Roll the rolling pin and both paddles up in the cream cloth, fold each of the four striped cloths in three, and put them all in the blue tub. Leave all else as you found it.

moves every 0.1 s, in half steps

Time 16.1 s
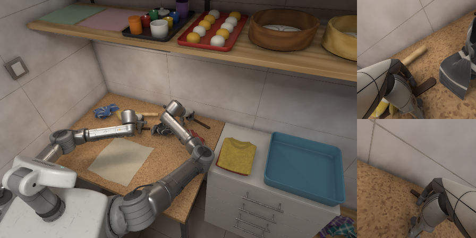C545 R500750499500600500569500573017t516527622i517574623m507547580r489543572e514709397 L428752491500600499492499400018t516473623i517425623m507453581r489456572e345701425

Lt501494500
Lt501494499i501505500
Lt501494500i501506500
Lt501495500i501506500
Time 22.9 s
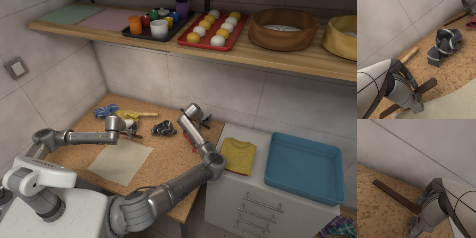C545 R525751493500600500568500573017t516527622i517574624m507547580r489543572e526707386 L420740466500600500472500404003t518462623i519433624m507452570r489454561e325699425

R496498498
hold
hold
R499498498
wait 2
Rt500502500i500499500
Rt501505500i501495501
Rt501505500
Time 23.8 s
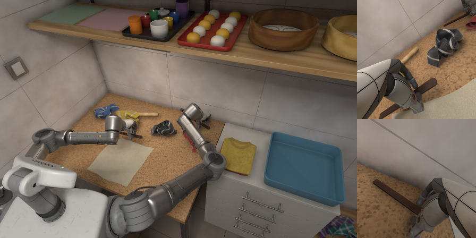C545 R525752493500600500568500573016t516528623i518573623m507547580r489543572e526707386 L420740466500600500472500404003t518462623i519433624m507452570r489454561e325699425

Rt501505500i501495500
Rt501505500i500494500
Rt501506500i500494500
Rt501505500i500494500
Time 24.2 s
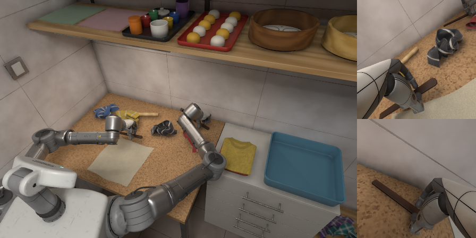C545 R525751493500600500568500573007t517535623i518568624m507547580r489543572e526707386 L420740466500600500472500404003t518462623i519433624m507452570r489454561e325699425

Rt500501500i500498499
R498502497t500503498i501495497m500500499r500500498
Rt500505498i501494497m500500496r500500497
Rt500505498r500500497
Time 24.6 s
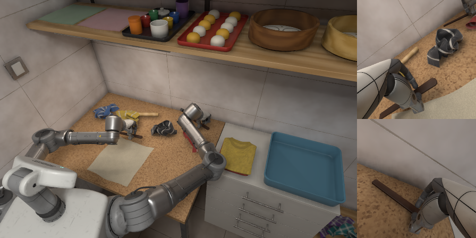C545 R525752493500600500568500573005t517536622i518567624m507547578r489543570e526707386 L420740466500600500472500404003t518462623i519433624m507452570r489454561e325699425

Rm500500497r500500497
Rm500500497r500500497
Rm500500497r500500497
R496502498
Rm500500497r500501497
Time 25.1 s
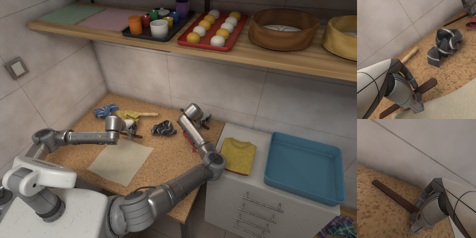C545 R525752493500600500569500573005t517536622i518566624m507547573r489543566e526707386 L420740466500600500472500404003t518462623i519433624m507452570r489454561e325699425

hold
R499500498
Rm500501498r500501498
hold
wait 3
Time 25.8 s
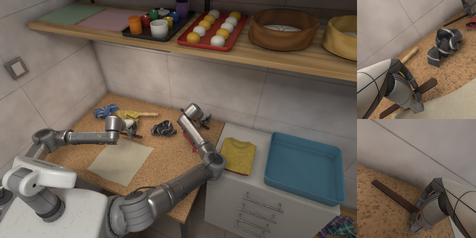C545 R525752493500600500569500573005t517536622i518566624m507548569r489545562e526707386 L420740466500600500472500404003t518462623i519433624m507452570r489454561e325699425

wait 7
R499496498
R496494498
R496490498
R498484497
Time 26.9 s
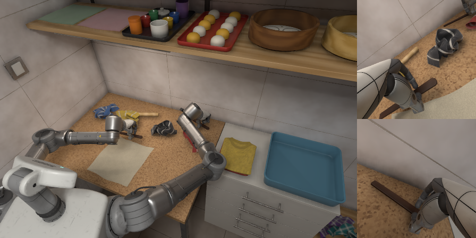C545 R524751493500600500568500573005t517536622i518566624m507548569r489545562e526707386 L420740466500600500472500404003t518462623i519433624m507452570r489454561e325699425

R498476497
R497470495
R490460490500498500500
R483452482500496500500
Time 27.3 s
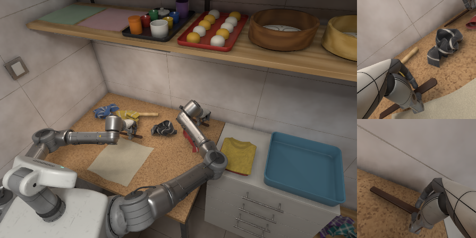C545 R523744492500600500568500573005t517536622i518566624m507548569r489545562e527705386 L420740466500600500472500404003t518462623i519433624m507452570r489454561e325699425

R475446473500496500500
R470444467500496500500
R466450464500494500500
R464458461498494501500
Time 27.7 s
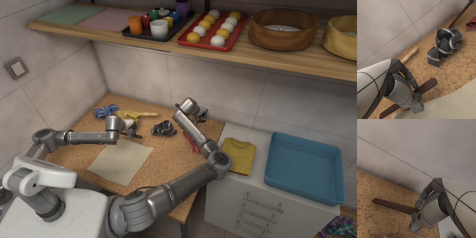C545 R517734485500600501565499576005t517536622i518566624m507548569r489545562e530701382 L420740466500600500472500404003t518462623i519433624m507452570r489454561e325699425

R461466455498492501500
R457472453498490501500e515488482
R453476449498488501500e515486482
R448478445498488501500e517490477
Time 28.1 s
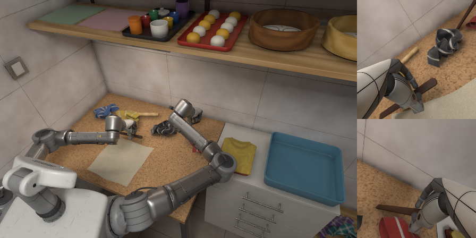C545 R509729476500600501560499580005t517536622i518566624m507548569r489545562e534698378 L420740466500600500472500404003t518462623i519433624m507452570r489454561e325699425

R447484443500488500500e512494481
R448490445498488501500
R449496446498488501500
R449496446498490501500
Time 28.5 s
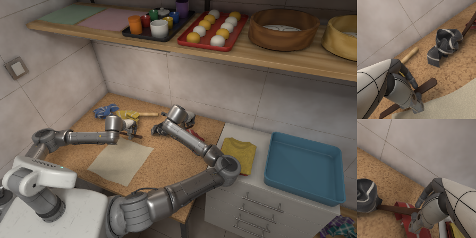C545 R498727465500600501553499585005t517536622i518566624m507548569r489545562e537697373 L420740466500600500472500404003t518462623i519433624m507452570r489454561e325699425

R451498445498490501500
R449502446498490501500
R449504446498490501500
R449504446498490501500
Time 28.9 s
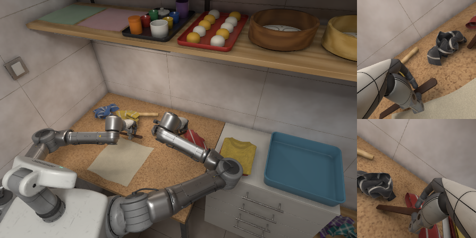C545 R490728455500600501547499588005t517536622i518566624m507548569r489545562e539698370 L420740466500600500472500404003t518462623i519433624m507452570r489454561e325699425

R453506449498490501500
R458506455498492501500
R466506464498494501500
R474506474500496500500
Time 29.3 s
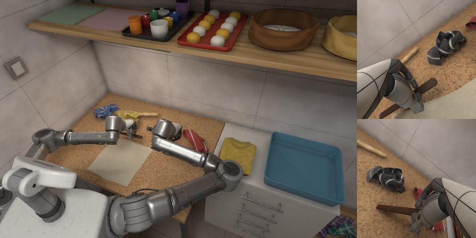C545 R481729445500600500542500591005t517536622i518566624m507548569r489545562e539700369 L420740466500600500472500404003t518462623i519433624m507452570r489454561e325699425

R484502484
hold
R498498497498500501500
R499498498
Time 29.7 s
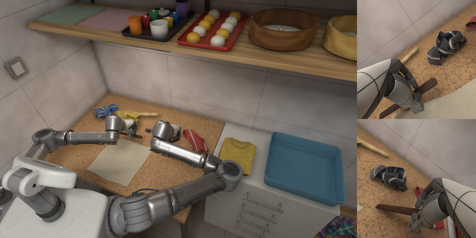C545 R479730444500600500541500591005t517536622i518566624m507548569r489545562e539701369 L420740466500600500472500404003t518462623i519433624m507452570r489454561e325699425

hold
L496498498
R494498501 L495498498 B500500499
R490498503500498500500 L488498500502498499500 B500500497
R485498506 L484498500 B500499495
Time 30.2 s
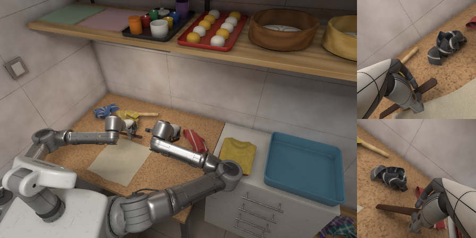C545 R479730444500600500541500591005t517536622i518566624m507548569r489545562e538701369 L420740466500600500472500404003t518462623i519433624m507452570r489454561e324699426

R482498508500496500500 L478498501500496500500 B500498492
R476498511502496499500 L473498501 B499498490
R473498513502496499500 L470498503500496500500 B499498488
R464496514500494500500e479502535 L463498503500494500500 B499498487
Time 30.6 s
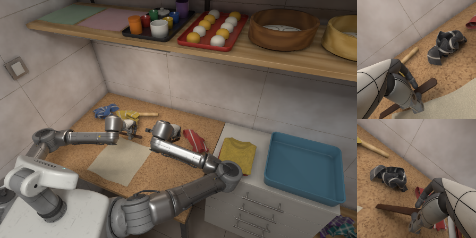C545 R479730444500600500541500591005t517536622i518566624m507548569r489545562e538703369 L420740466500600500472500404003t518462623i519433624m507452570r489454561e324699426

R461496517500492500500 L457498506500492500500 B499497484
R459498521500492500500 L453498506500492500500 B499497482
R457498522500492500500 L450498505500492500500 B499497481
R451498523500492500500 L446498506500492500500 B499497480
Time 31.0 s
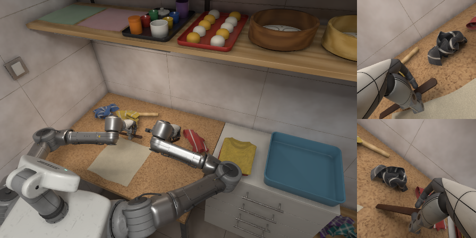C545 R479730444500600500541500591005t517536622i518566624m507548569r489545562e538704369 L420740466500600500472500404003t518462623i519433624m507452570r489454561e324700428

R446498526503492501500 L440498508500492500500e454494492 B499496478
R446498526503492501500 L440498508500492500500 B499496477
R446498526500490500500 L439498509500490500500 B499496477
R444498527500490500500t501506498i501496499r500501500 L436498509498490501500 B499496476
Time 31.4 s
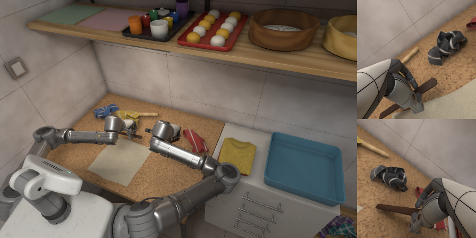C545 R479730445500600500541500591005t517536622i518566624m507548569r489545562e537706369 L420740466501600500472501404003t518462623i519433624m507452570r489454561e323699430

R441496529500490500500 L433498508498490501500 B499496475
R441496529500490500500 L435498507500490500500 B498496475
R441498529500490500500 L435498507500490500500 B498496475
R441498529503490501500 L435498507500490500500e448494486 B499496475
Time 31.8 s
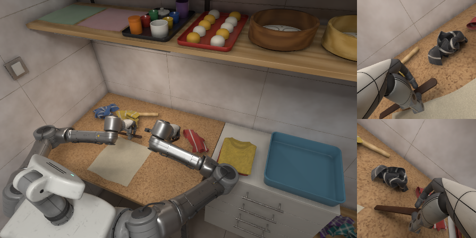C545 R479730444500600499541500591004t518537622i519567625m507548569r489546562e535707369 L419740466501600500472500404003t518462623i519433624m507452570r489454561e323700432

R443498530503490501500 L436498509501490502500e451490486 B499496475
R445500529500490500500 L439498509501490502500e451490486 B499496476
R448498525500490500500 L440498508500490500500 B499496476
R449496524501490502500 L441498506498490501500 B499496477
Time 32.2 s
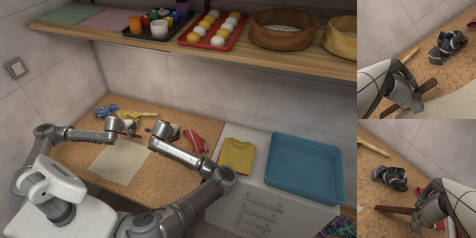C545 R479730445500600500541500591004t518537622i519567625m507548569r489546562e534707367 L419740466501600500472501404003t518462623i519433624m507452570r489454561e323698434

R451498523501492502500e470498533 L445498508498492501500 B498496479
R453498522502492499500e472496532 L450498505500492500500 B499496480
R456498520502492499500e472494532 L452498504500492500500 B499497481
R462498519500494500500 L457498506501494502500 B499497483
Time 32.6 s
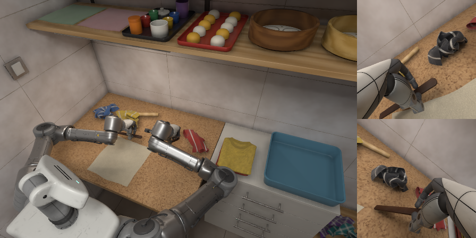C545 R479729444500600500541500591004t518537622i519567625m507548569r489546562e533707365 L420739466501600500472500404003t518462623i519433624m507452570r489454561e323697435

R467498519501494502500 L462500506501494502500 B499498485
R471496514 L467498503500494500500 B500498487
R476498511500496500500 L471498502 B500498489
R480500509500496500500 L479498503500498500500 B499498491
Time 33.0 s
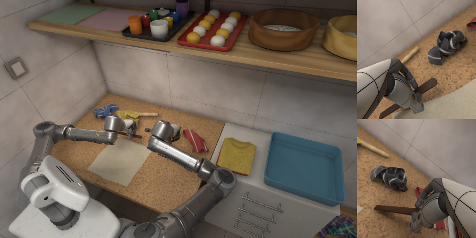C545 R479730445500600500541500591004t518537622i519567625m507548569r489546562e532706364 L420740466500600500472500404003t518462623i519433624m507452570r489454561e323696435

R485498506 L482498501500498500500 B499499493
R489498501 L488496500500498500500 B500499495
R494496501 L493498499500498500500
R500498500500498500500t500504499i500494497
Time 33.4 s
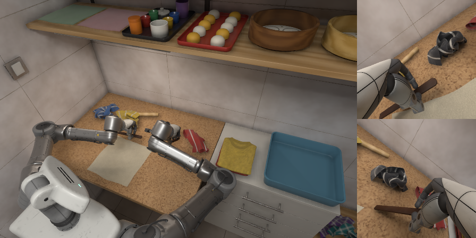C545 R479730444500600500542500591004t518537622i519567625m507548569r489546562e532706363 L420740466501600500472500404003t518462623i519433624m507452570r489454561e323695435

hold
hold
hold
hold
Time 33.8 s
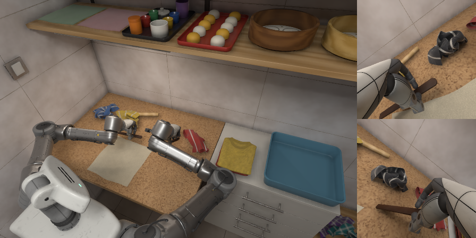C545 R479730444500600500541500591004t517537622i518566624m507548569r489546562e532706363 L420740466500600500472500404003t518462623i519433624m507452570r489454561e323695435

hold
hold
R501500497e499496498 L501500497e503498501
Re498492497 Le503494498
Re499490494 Le502492496
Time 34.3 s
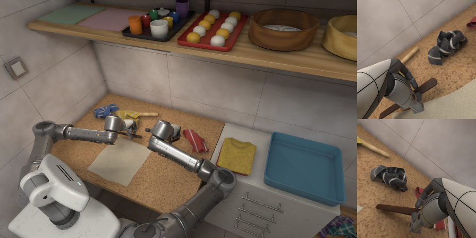C545 R479729445500600500541500591004t517537622i518566624m507548569r489546562e532705363 L420740466500600500472500404003t518462623i519433624m507452570r489454561e323695435

Re498488492 Le502490496
Re498486492 Le502488496
Re498484492 Le502486496
Re498484492 Le502486496
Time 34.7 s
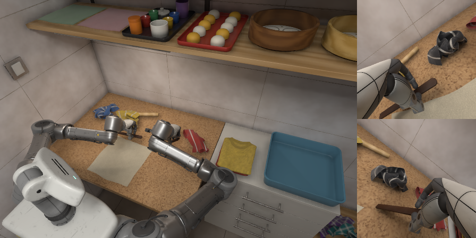C545 R479730444500600500541500591004t517537622i518566624m507548569r489546562e532702361 L420740466500600500472500404003t518462623i519433624m507452570r489454561e323692434

Re498484492 Le502486495
Re495484491 Le503486494
Re495480491 Le503484494
Re495478491 Le503482494
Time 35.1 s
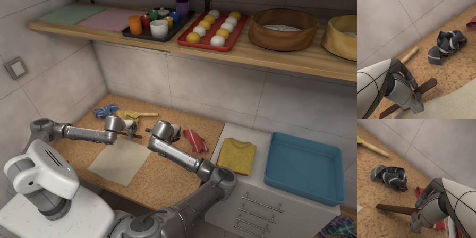C545 R479730444500600500541500591004t517537622i518566624m507548569r489546562e531698359 L420740466500600500472500404003t518462623i519433624m507452570r489454561e323688433

Re496482493 L499498498e504484495
R499498498e497488495 Le502488496
Re496490498 L501496497e503492498
R501496497 Le503496498
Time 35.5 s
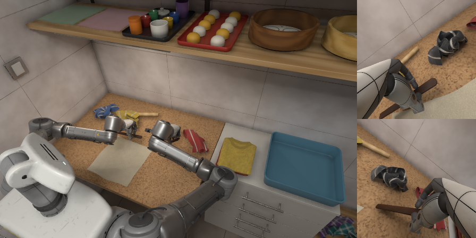C545 R479730445500600500541500591004t517537622i518566624m507548569r489546562e530695358 L420740466500600500472500404003t518462623i519433624m507452570r489454561e323685432

hold
hold
hold
R502500496 L497496486
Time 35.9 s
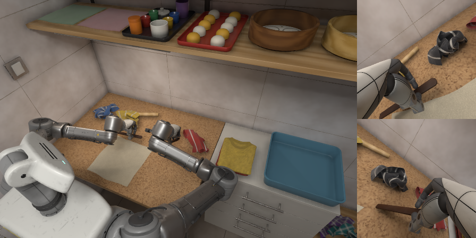C545 R479730444500600500541500591004t517537622i518566624m507548569r489546562e531695358 L420740466500600500472500404003t518462623i519433624m507452570r489454561e323685432

R506504494 L494496469500502500500
R511508491 L489496453500504500500
R514512492 L486496443501506502500
R514514492500502500500 L485496437501506502500
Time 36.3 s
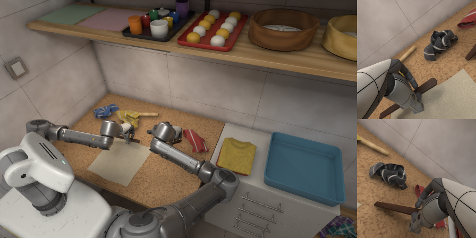C545 R481732443500600500541500591004t517537622i518566624m507548569r489546562e532696356 L417739456500600500469500405003t518462623i519433624m507452570r489454561e320686430

R514516492 L485498433500506500500e483500491
R516518491 L485496433500506500500
R516520491 L483498434498506501500
R511520491 L481502435498506501500
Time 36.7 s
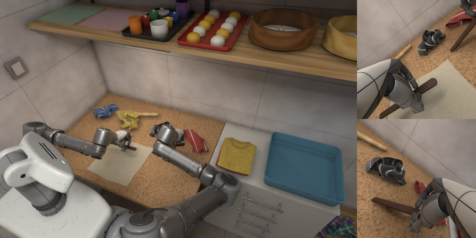C545 R484736442500600500542500591004t517537622i518566624m507548569r489546562e533698353 L414739443500600500465500406003t518462623i519433624m507452570r489454561e316687428

R509520492 L481504435498506501500
R509522492 L479510431498506501500
R510522494 L484514431500506500500e490560466
R507518496 L496512440502508499500e503650416
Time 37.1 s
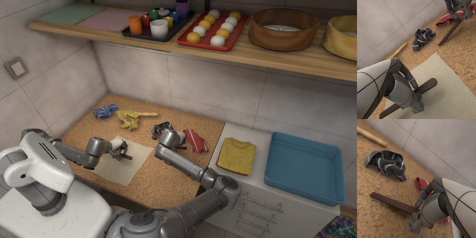C545 R486741441500600500542500591004t517537622i518566624m507548569r489546562e534700350 L410741429501600501461501408003t518462623i519433624m507452570r489454561e312694423

R504514495 L492514458500504500500t501495499i501507497e518708361
R504512495 L483516470e530692345
R506512494 L481518474e530628375
R507518496 L487518477e519570420
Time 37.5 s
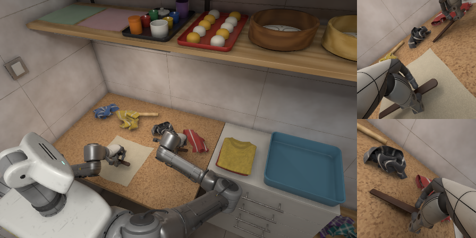C545 R487744440500600500542500591004t517537622i518566624m507548569r489546562e534701349 L408745423501600500460500408003t517462624i519434624m507452570r489454561e316729396

R505520497 L493520483e508532457
R502520499 L497518490501500502500e500512479
R501518497 L499516494t502493497
R501516497 L499514498
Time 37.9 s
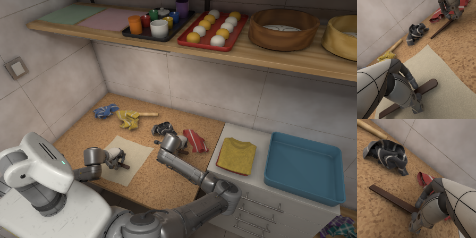C545 R488749440500600500542500591004t517537622i518566624m507548569r489546562e533703348 L407748422500600500460500408003t517462623i519434624m507452570r489454561e316733389

R501514497 L499512498
R501510497 L499508498
R499506498 L501504497
R499502498 L501502497
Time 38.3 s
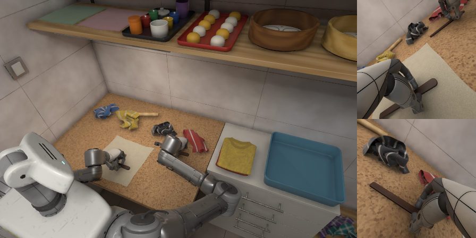C545 R488751440500600500542500591004t517537622i518566624m507548569r489546562e533705347 L407750422500600500460500408003t517462623i519434624m507452570r489454561e315733388

hold
hold
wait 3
L502498499
hold
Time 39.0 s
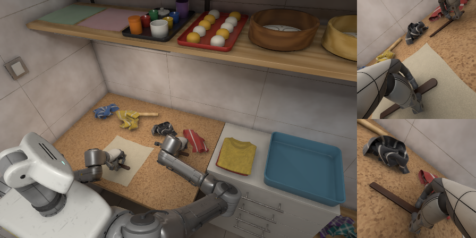C545 R488751440500600500542500591005t517536622i518566624m507548569r489546562e533705347 L407750422500600500460500408003t517462623i519434624m507452570r489454561e316733388

hold
hold
Rt500503499i500498499 Lt501497499i500503499
Rt500499500i500499500 Lt500501500i500501500
Ri500501500 Li500499500
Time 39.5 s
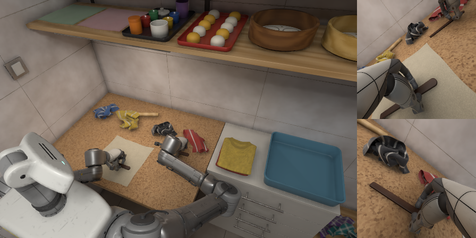C545 R488751440500600500542500591005t517536622i518566624m507548569r489546562e533705347 L407750422500600500460500408003t517463623i518434624m507452570r489454561e316734388

Rt500499500 Lt500501500
Rt500499500i500502500 Lt500502500i500498500m500500501
Rt500498500i500502500 Lt499506500i499495500m500501505r500501505
Rt499494500i499505500m500499503r500499502 Lt499507499i499494499m500500506r500502507
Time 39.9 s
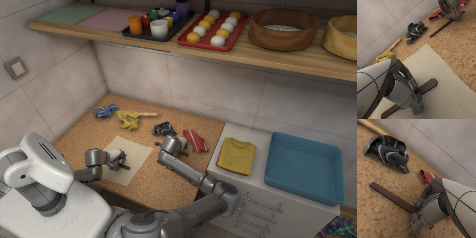C545 R488751440500600500542500591007t517535622i518568624m507548569r489546562e533705347 L407750422500600500460500408007t517465623i518431624m507453572r489455562e316734388

Rt499493500i499506500m500499506r500499505 Lm500500507r500502507
Rm500499508r500499506 Li500499500m500500505r500501505
Rm500500506r500499506 Lm500500504
Rm500500504r500499504 Lm500500502
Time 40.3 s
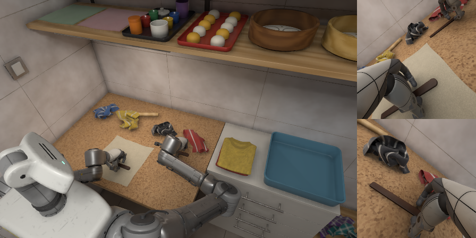C545 R488751440500600500542500591016t516528622i517573624m507547577r489544568e533705347 L407750422500600500460500408014t516470622i518427624m507453579r489457570e316734388

Rr500499503 Li500501500r500500501
Rm500500502
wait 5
R501498497
hold
hold
hold
R497498499 L501494497
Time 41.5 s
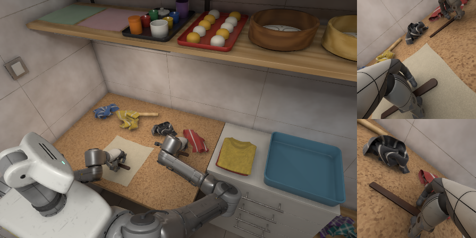C545 R488751440500600500542500591016t516528622i517574624m507547580r489543571e533705347 L407750422500600500460500408014t516471622i518428624m507453580r489457571e316734388

R493498499 L501486497
R488498500500498500500 L499478498
R485496502 L501474497e518508504
R485496502502498499500 L503468498e558552453
